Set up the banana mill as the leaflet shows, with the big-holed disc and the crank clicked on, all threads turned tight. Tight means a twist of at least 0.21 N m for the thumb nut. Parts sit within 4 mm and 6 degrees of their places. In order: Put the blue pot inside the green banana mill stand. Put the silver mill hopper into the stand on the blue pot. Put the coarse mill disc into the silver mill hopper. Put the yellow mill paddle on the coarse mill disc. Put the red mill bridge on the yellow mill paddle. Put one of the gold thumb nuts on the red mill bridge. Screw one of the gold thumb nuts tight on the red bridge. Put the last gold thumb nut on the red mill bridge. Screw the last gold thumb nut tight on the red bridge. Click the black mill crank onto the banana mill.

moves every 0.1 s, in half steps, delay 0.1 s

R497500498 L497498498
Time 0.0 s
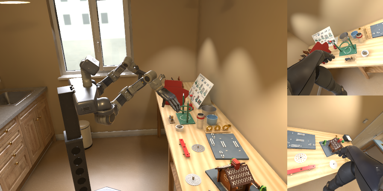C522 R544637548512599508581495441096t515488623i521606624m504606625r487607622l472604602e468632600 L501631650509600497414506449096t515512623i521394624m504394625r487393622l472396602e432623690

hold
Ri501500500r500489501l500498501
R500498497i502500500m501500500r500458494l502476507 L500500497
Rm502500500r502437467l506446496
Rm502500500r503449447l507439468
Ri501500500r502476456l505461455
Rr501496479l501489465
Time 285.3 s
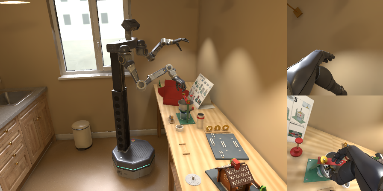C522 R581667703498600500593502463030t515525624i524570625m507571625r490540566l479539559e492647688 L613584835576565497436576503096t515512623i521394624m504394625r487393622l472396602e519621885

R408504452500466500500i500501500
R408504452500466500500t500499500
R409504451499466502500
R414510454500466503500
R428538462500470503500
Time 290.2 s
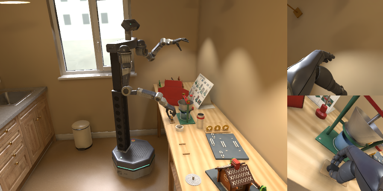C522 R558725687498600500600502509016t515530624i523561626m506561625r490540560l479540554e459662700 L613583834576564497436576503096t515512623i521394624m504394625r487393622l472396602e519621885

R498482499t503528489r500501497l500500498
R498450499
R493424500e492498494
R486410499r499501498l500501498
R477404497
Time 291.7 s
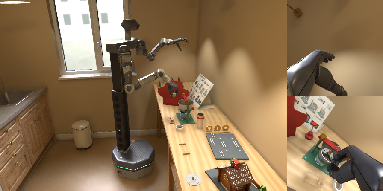C522 R569667685498600501600502507016t515530624i523561626m507561625r490543556l479541551e475649678 L613583834576564497436576503096t515512623i521394624m504394625r487393622l472396602e519621885

R598460504500504497500
R590470504
R579486502498502499500
R556506500
R524526498
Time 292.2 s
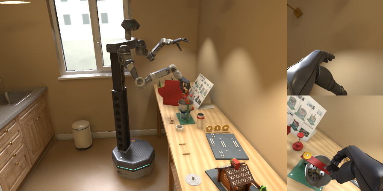C522 R591661686498600500600502505016t515530624i523561626m507561625r490543556l479541551e493637676 L613583835576564497436576503096t515512623i521394624m504394625r487393622l472396602e519621885

R501530496
R494518498
R494504498
hold
hold
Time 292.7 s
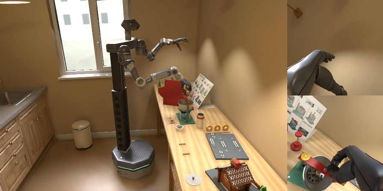C522 R593666686498600500600502505016t515530624i523561626m507561625r490543556l479541551e494638678 L612583834576564497436576503096t515512623i521394624m504394625r487393622l472396602e518621885

R498502499500502500500
R500506500501502498500
R499510502
R497510500
R496510499
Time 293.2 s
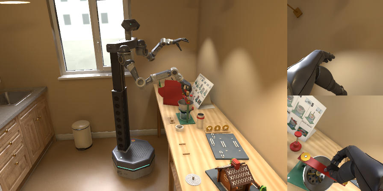C522 R593668686499600500600501504016t515530624i523561626m507561625r490543556l479541551e493639678 L613583834576564497436576503096t515512623i521394624m504394625r487393622l472396602e519621885

R496510499
R497510500
R497510500
R497510500
R498508499
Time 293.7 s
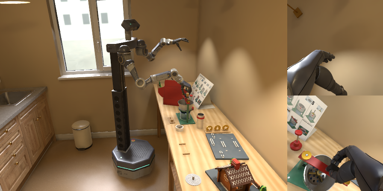C522 R593671686499600500600501504016t515530624i523561626m507561625r490543556l479541551e493640679 L613583834576564497436576503096t515512623i521394624m504394625r487393622l472396602e519621885

R498508499
R496510499
R496510499
R496510499
R497508500
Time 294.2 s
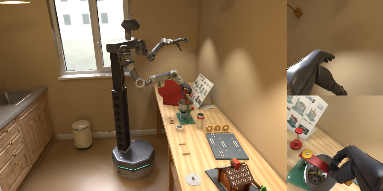C522 R593674686499600500600501504016t515530624i523561626m507561625r490543556l479541551e492641680 L613583835576564497436576503096t515512623i521394624m504394625r487393622l472396602e519621885

hold
R498508499
hold
R498500499500500500500
hold
hold
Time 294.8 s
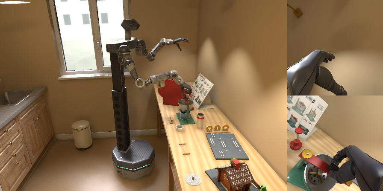C522 R593674686499600500600501504016t515530624i523561626m507561625r490543556l479541551e492641680 L613584835576564497436576503096t515512623i521394624m504394625r487393622l472396602e519621885

hold
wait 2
R496510499
R496520499t505540480i497479491m498481490
R496528499t506547473i496475489m498477488
R496536499t507547472i496475488
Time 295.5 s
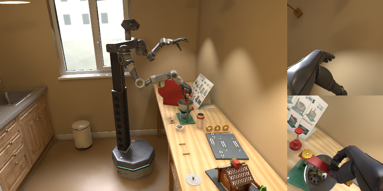C522 R593674686501600500600499504015t514531624i524561625m504561625r490543556l479541551e492642680 L612583835576564497436577503096t515512623i521394624m504394625r487393622l472396602e519621885

R497536498i495475488m501477487
hold
hold
hold
R496518499
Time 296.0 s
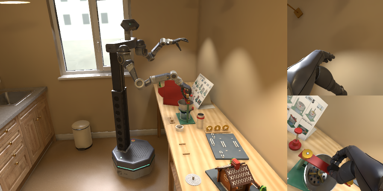C522 R593675686501600500600499504015t515530624i526560625m505560624r490543556l479541551e492642680 L612583835576564497436577503096t515512623i521394624m504394625r487393622l472396602e519621885

R494506498
R497494498
R496486499
R494484501
R493488500500500500500
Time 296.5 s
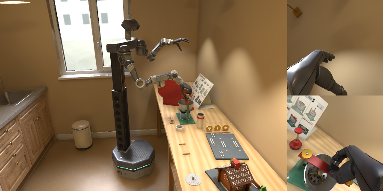C522 R593674686499600500600501504015t514530624i526559625m505560624r490543556l479541551e492641680 L613584834576565497435576503096t515512623i521394624m504394625r487393622l472396602e519621885

hold
hold
hold
hold
R496506499
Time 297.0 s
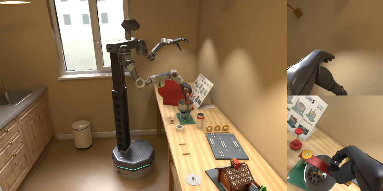C522 R593673686499600500600501504015t514530624i526559625m505560624r490543556l479541551e492641680 L613583835576564497436576503096t515512623i521394624m504394625r487393622l472396602e518621885

R496514499
hold
hold
R496502499
hold
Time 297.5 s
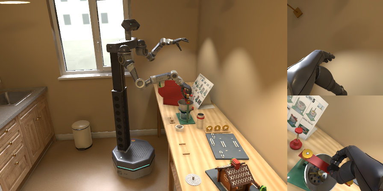C522 R593675686499600500600501504015t514530624i526559625m505560624r490543556l479541551e492642680 L613583835576564497436576503096t515512623i521394624m504394625r487393622l472396602e518621885

Rt506538482i495482492m500482491
Rt502514496i498494498m500493498
R496500499t500499500i500501500m499500500
Rt499498500i501502500m497502500
R496500499t500497500i501503500m499503500
Rt500497500i500504500m499503500
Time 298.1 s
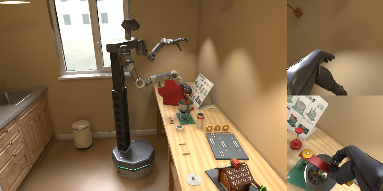C522 R593675686499600500600501504021t514527624i526562625m506563625r490543556l479541551e492642680 L613583835576564497436576503096t515512623i521394624m504394625r487393622l472396602e519621885

Rt500493500i499510500m500510500r500498504l500500503
Rt501495500i498508500r500499504l500499503
Rt501497500m501505500r500498507l501498506
R498492499t501497500i499504500m501503500l500499504
R498466499t500490500i499511500m500510500r500500504l500500503
